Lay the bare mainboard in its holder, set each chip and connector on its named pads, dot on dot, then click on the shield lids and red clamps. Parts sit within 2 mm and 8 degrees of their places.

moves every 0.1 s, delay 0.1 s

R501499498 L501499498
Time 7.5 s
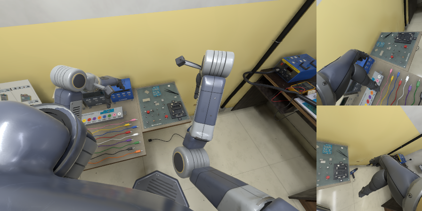C556 R545604346500600500537500593096t515488623i521606624m504606625r487607622l472604602e526608269 L450615341500600500463500407096t515512623i521394624m504394625r487393622l472396602e419621270

Rm500498500
Ri498500500m500481499r500489501l500498501
Ri496500500m500456485r500458494l502476507
R500500499i495500500m502445462r502437467l506446496
Rm502459456r503449447l507439468
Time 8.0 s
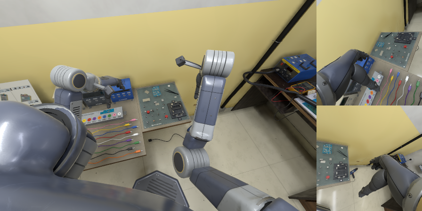C556 R545604346500600500537500593081t515488623i517606624m504561609r488563614l474577609e526608269 L450615341500600500463500407096t515512623i521394624m504394625r487393622l472396602e418621271

Ri498500500m502482469r502477457l505461455
Rl501488464
Rm500499494r500500496l500500486
Rt500501500i500499500m500500495r500501495l500501494
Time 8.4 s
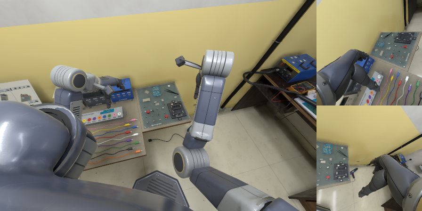C556 R545604346500600500537500593072t515488623i516605624m506543578r490540571l478538563e526608269 L450615341500600500463500407096t515512623i521394624m504394625r487393622l472396602e419621271

R503499496t500509501i500491501 L500498500
R506499493t500513501i500489501 L499495500
R513499487t500514499i499485495r500500499 L498489501
R521498479t500512493i500486489 L496483503
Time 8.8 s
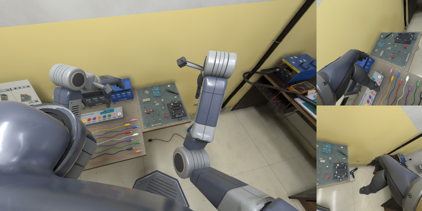C556 R548604343500600500537500593052t515501624i515592624m506544574r490541566l478539560e527609268 L449613342500600500463500407096t515512623i521394624m504394625r487393622l472396602e416619273

R529498471t500510490i500493493 L495477505
R535498465t500504494i500496493 L495471507
R539498461t500503494 L494467508e473469524
R541497460t500504499i500496499r500500499l501501499 L493466508e468462518
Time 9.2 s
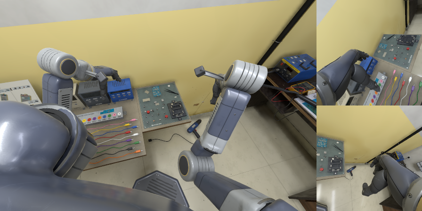C556 R562603329500600500537500593038t516510615i515582614m506544574r490540566l478539560e532614266 L447601345500600500463500407096t515512623i521394624m504394625r487393622l472396602e407609282

R540497460t500510498i501492499m500500497r500500497l501501498 L493467508e469459513
R539497460t500501498i500500499m501500500r500499500l501500500 L493468508e475461512
R535498464m500500501r500500501 L494471507e480465509
R530498471l500500501e509497508 L495476506e486471506
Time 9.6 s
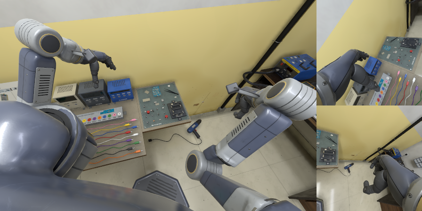C556 R579602313500600500537500593033t515514612i515580613m506543574r490540566l479539559e539616266 L444587349500600500463500407096t515512623i521394624m504394625r487393622l472396602e395592288

R522498479500501500500e499493510 L496483504
R513499486i500501500e494492509 L498489502
R507500492e495494506 L499494500
Re498497502
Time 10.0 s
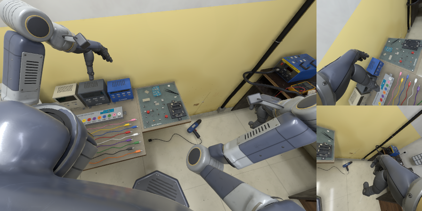C556 R586602306500600500538500593035t516512612i515582613m506544574r490540566l479539560e538613270 L442582351500600500463500407096t515512623i521394624m504394625r487393622l472396602e393586290

R501499498500500500500
L501499498
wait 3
L501499498
R501500498 L501499497
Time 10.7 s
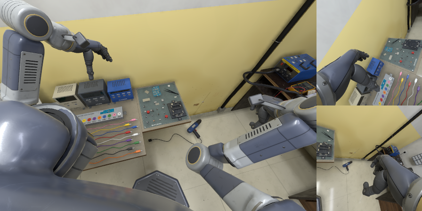C556 R586602306500600500538500593036t516512612i515582613m506544574r490540566l479539560e538613270 L442582351500600500463500407096t515512623i521394624m504394625r487393622l472396602e393586290

hold
hold
hold
B501500504
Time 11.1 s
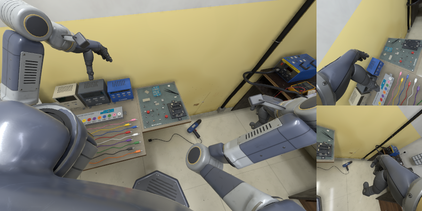C556 R586602306500600500538500593036t516512612i515582613m506544574r490540566l479539560e538613270 L442582350500600500463500407096t515512623i521394624m504394625r487393622l472396602e393586290

B505499513
B510498526
R501500500 B514498539
B518498550
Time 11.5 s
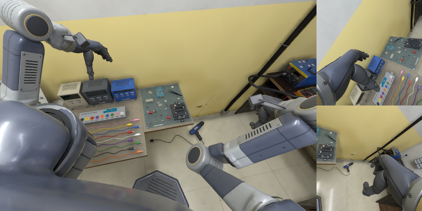C556 R586602307500600501538500593036t516512612i515582613m506544574r490540566l479539560e538613270 L442582351500600500463500407096t515512623i521394624m504394625r487393622l472396602e393586291

B521498559
B523497566
B525497571
B526497573
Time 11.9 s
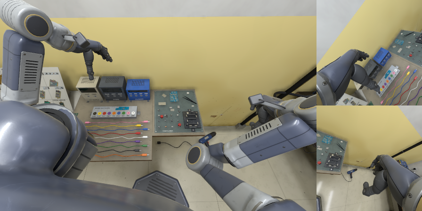C556 R586602306500600500538500593036t516512612i515582613m506544574r490540566l479539560e538613270 L442582351500600500463500407096t515512623i521394624m504394625r487393622l472396602e393586290

B526497573
B525497571
B524498566
B521498559
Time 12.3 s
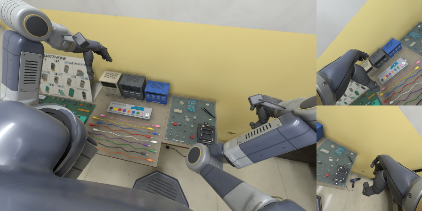C556 R586602306500600500538500593036t516512612i515582613m506544574r490540566l479539560e538613270 L442582350500600500463500407096t515512623i521394624m504394625r487393622l472396602e392586289

B518498550
B514498540
B510498527
B505499514
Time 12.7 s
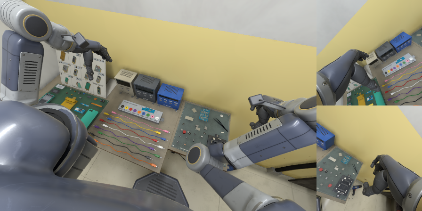C556 R586602306500600500538500593036t516512612i515582613m506544574r490540566l479539560e538613269 L442582350500600500463500407096t515512623i521394624m504394625r487393622l472396602e393586289

hold
hold
hold
hold
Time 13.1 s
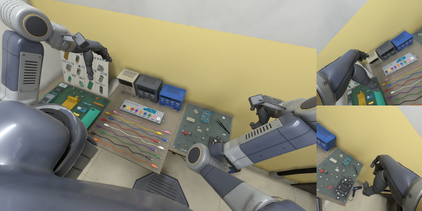C556 R586601306500600500538500593036t516512612i515582613m506544574r490540566l479539560e538613270 L442582350500600500463500407096t515512623i521394624m504394625r487393622l472396602e393586290

hold
hold
hold
hold
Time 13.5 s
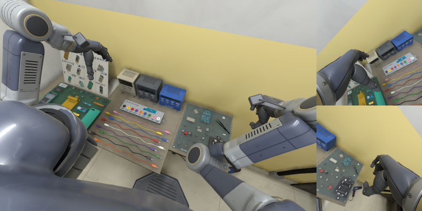C556 R586602306500600500538500593036t516512612i515582613m506544574r490540566l479539560e538613270 L442582351500600500463500407096t515512623i521394624m504394625r487393622l472396602e393586290

hold
R500503498e500503500 L501502498e500503501
R501508499e500508500 L501508499e500508501
R501513499e500513501 L501513499e500514501
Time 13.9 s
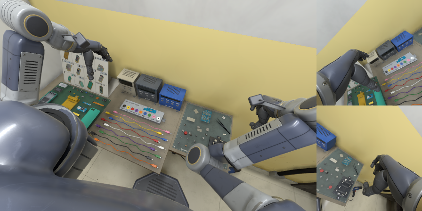C556 R586602306500600500538500593036t516512612i515582613m506544574r490540566l479539560e538613270 L442582351500600500463500407096t515512623i521394624m504394625r487393622l472396602e393586290

R501518499e500518500 L500518499e500519501
R500523499e500523497 L500522498e501523499
R500526498e499525495 L501525498e501525498
R501524498e499524497 L501524498e501524499
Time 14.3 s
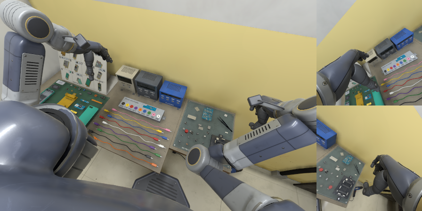C556 R586603306500600500538500593036t516512612i515582613m506544574r490540566l479539560e538614268 L442583351500600500463500407096t515512623i521394624m504394625r487393622l472396602e393587289

R501521498e500521500 L500520498e501521500
R501520499e500520500 L500519499e500520501
R501520499e500520500 L501519499e500520501
R500519498e500519501 L501518499e500519501
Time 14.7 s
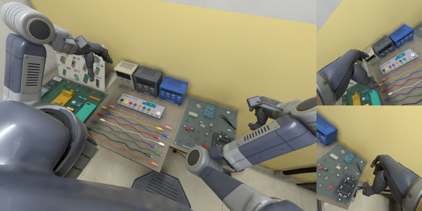C556 R586604306500600500538500593036t516512612i515582613m506544574r490540566l479539560e538614268 L442584351500600500463500407096t515512623i521394624m504394625r487393622l472396602e393587289

R500519498e500520501 L501518498e500519501
R501520499e500520501 L501519498e500520501
R501520499e500520501 L501520498e500521501
R501521499e500521500 L500521499e501521500
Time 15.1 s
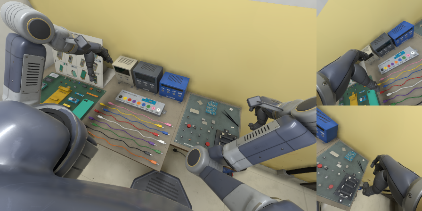C556 R586603306500600500538500593036t516512612i515582613m506544574r490540566l479539560e537614268 L442583351500600500463500407096t515512623i521394624m504394625r487393622l472396602e393587289

R500520498e501521500 L500520499e500520501
R500520498e500521500 L501520498e500521501
R501520499e500520500 L501520498e500521501
R501519499e500519501 L500518499e500519501
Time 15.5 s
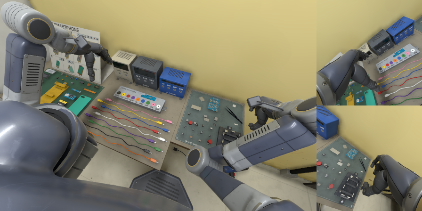C556 R586603306500600500538500593036t516512612i515582613m506544574r490540566l479539560e538614268 L442584351500600500463500407096t515512623i521394624m504394625r487393622l472396602e393587289

R501518499e500519502 L500517499e500518502
R500515498e501517505 L501514498e499516503
R500510498e501512505 L501509498e499511503
hold
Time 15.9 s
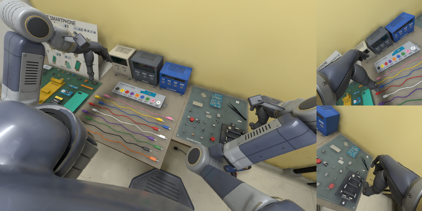C556 R586602306500600500538500593036t516512612i515582613m506544574r490540566l479539560e538613270 L442582350500600500463500407096t515512623i521394624m504394625r487393622l472396602e393586290

L501500499
hold
hold
hold
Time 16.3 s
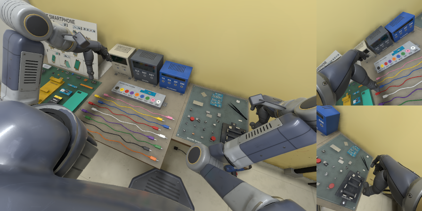C556 R586602306500600500538500593036t516512612i515582613m506544574r490540566l479539560e538613270 L442582351500600500463500407096t515512623i521394624m504394625r487393622l472396602e393586290

hold
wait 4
R500500503500496500500
R500500509500491500500e499494507
R499500517500483500500e496486515
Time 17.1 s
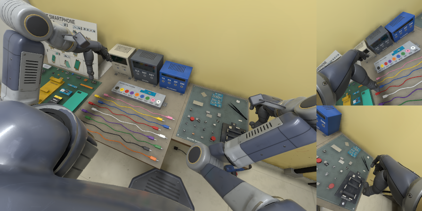C556 R586602308500600500532500595036t516512612i515582613m506544574r490540566l479539560e538611271 L442582351500600500463500407096t515512623i521394624m504394625r487393622l472396602e393586290

R497500526499475500500e494477522
R496500535499467500500e493464529
R496500541499460500500e494454533
R495500545499456500500e500448533
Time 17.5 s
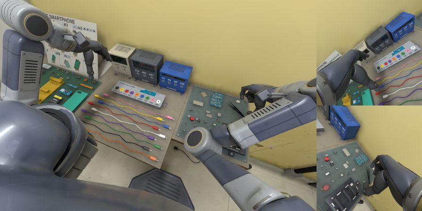C556 R584602323500600498483502599036t516512612i515582613m506544574r490540566l479539560e535596283 L442582351500600500463500407096t515512623i521394624m504394625r487393622l472396602e393586290

R495500545499456500500e509449529
R495499543500458499500e518458522
R496499540500460499500e528469516
R496505535500465499500e531479511
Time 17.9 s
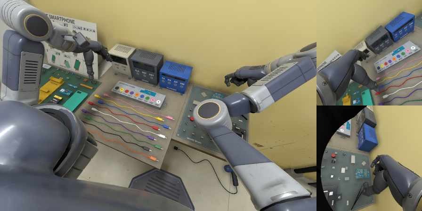C556 R581602343502600497427504568036t516512612i515582613m506544574r490540566l479539560e543578294 L442582350500600500463500407096t515512623i521394624m504394625r487393622l472396602e393586290

R497514530500471499500
R498530521501479499500
R500545512501487499500
R501553505500494500500
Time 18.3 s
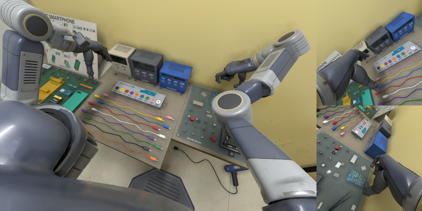C556 R580614354505600498408505539036t516512612i515582613m506544574r490540566l479539560e553577295 L442582350500600500463500407096t515512623i521394624m504394625r487393622l472396602e393586290

R501553500
R501541498501500500500
R501525498
R500511498
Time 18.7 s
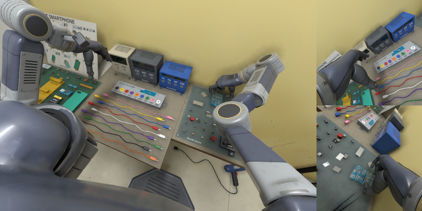C556 R580632354504600498408505538036t516512612i515582613m506544574r490540566l479539560e555585292 L442582350500600500463500407096t515512623i521394624m504394625r487393622l472396602e393586290

R500504498
hold
hold
hold
R501506499e501498501
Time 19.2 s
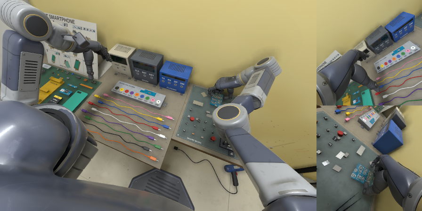C556 R580633354505600498408505538036t516512612i515582613m506544574r490540566l479539560e555586292 L442582350500600500463500407096t515512623i521394624m504394625r487393622l472396602e393586290

R501512499
R500512498
R501510498
R501507499
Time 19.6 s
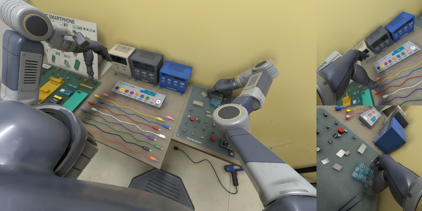C556 R580638354505600498408505538036t516512612i515582613m506544574r490540566l479539560e555586291 L442582350500600500463500407096t515512623i521394624m504394625r487393622l472396602e393586290

R501504499
R500501498
hold
hold
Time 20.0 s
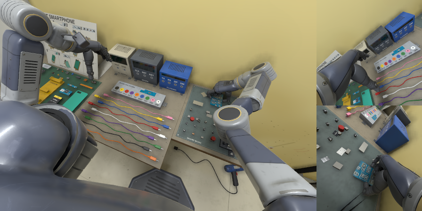C556 R580639354505600498408505538036t516512612i515582613m506544574r490540566l479539560e555587291 L442582350500600500463500407096t515512623i521394624m504394625r487393622l472396602e393586290

hold
Rt501505495i501495495
hold
Rt500501499i500499500
Rt499501502i500498502m500500499r500500499l500500499
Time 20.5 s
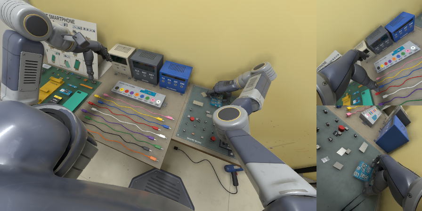C556 R580639354505600498408505538032t517515608i516580609m506544574r490540566l479539560e555587291 L442582350500600500463500407096t515512623i521394624m504394625r487393622l472396602e393586290

Rt499502502i500496502m500500497r500500497l500500497
Rl501500497
R501500499t500503499i500496499m500500497r500500497
R501498499m500500497r500500497l501501498
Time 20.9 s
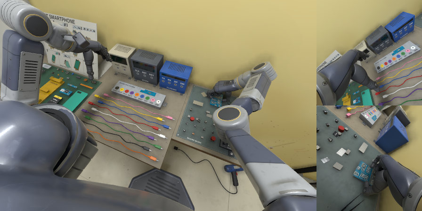C556 R580639354504600498408505538031t516515610i516579611m506544572r490540564l479539557e556587291 L442582351500600500463500407096t515512623i521394624m504394625r487393622l472396602e393586290

R501494495m500500497l500500498
R501490489m500500497r500500497l500500498
R502489478m500500497r500500497l500500498
R503490464
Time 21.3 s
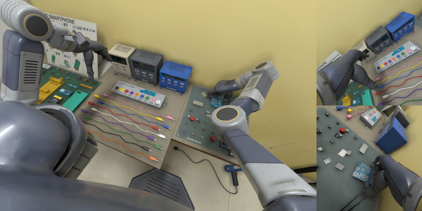C556 R581636351505600498408505538031t516515610i515578610m506544568r490540560l479540555e552589290 L442582350500600500463500407096t515512623i521394624m504394625r487393622l472396602e393586290

R503493458m500500497r500501498l500501498 L500499498
R503496461e486513491
R505498465e484499498
R505498465m500501499r500501499e478479508
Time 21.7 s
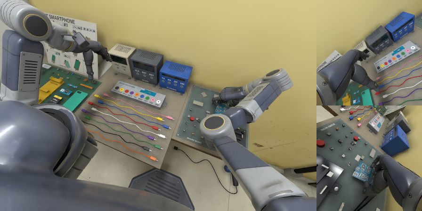C556 R582633334505600499408505538031t516515610i515578610m506544565r490541558l478541553e544594287 L442582350500600500463500407096t515512623i521394624m504394625r487393622l472396602e393586290

R505497455e474462514
R504497443e478457514
R503498442e487464510
R503498449e495474507
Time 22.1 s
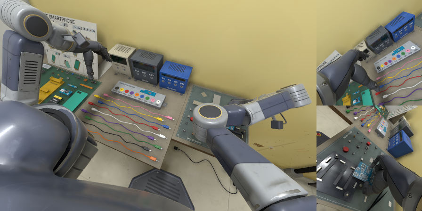C556 R584632313504600499408505539032t516515610i515578610m506545564r490542557l478541552e535578292 L442582350500600500463500407096t515512623i521394624m504394625r487393622l472396602e393586290

R503500463e499485504
R503502477e501494502
R502501488e503494502
R501501495e503491503
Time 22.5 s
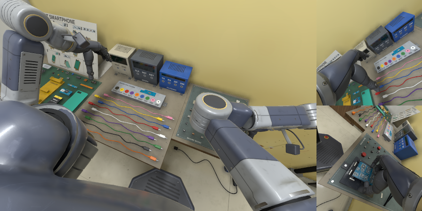C556 R585633300505600498408505538032t516515610i515578610m506545564r490542557l478541552e535574293 L442582351500600500463500407096t515512623i521394624m504394625r487393622l472396602e393586290

R501500499e502490503
Re501492502
Re502491502
hold
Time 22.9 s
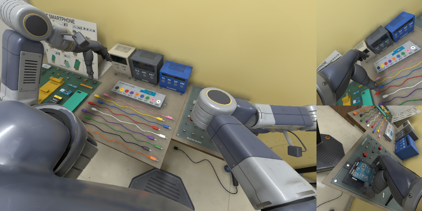C556 R585633299505600498408505538032t516515610i515578610m506545564r490542557l478541552e536569294 L442581350500600500463500407096t515512623i521394624m504394625r487393622l472396602e393586290

hold
R502503500492499506500e515488505
R503506501485499511500e529480508
R503506501489499508500e521486505
